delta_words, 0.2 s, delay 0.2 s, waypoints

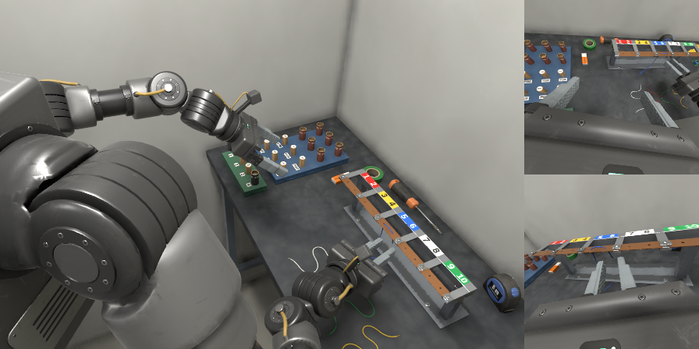R 260 695 527, 76 18 63, 64 -1 -77, 23. L 36 595 723, 77 63 9, 11 0 -99, 110. Camera 813, 0 67 74, 100 0 0

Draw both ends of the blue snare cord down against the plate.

R right 17 down 6 away 13 cw 1 L right 0
